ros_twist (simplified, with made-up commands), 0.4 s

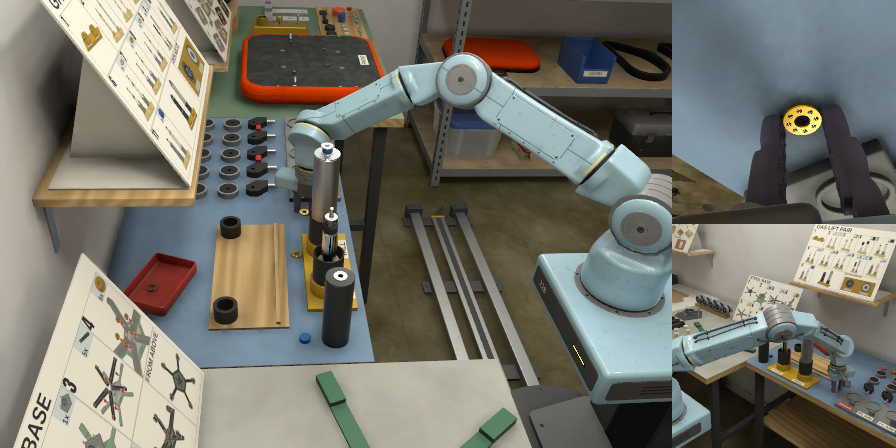R 637 -316 14, 0 0 -100, 92 -38 0, 23. Camera 740 858 848, -11 -80 -59, -99 10 6

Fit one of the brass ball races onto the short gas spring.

twist: {linear: {x: 0.001, y: 0.003, z: 0.073}, angular: {x: 0.00, y: 0.00, z: -0.04}}
gripper: {position: 0.017}
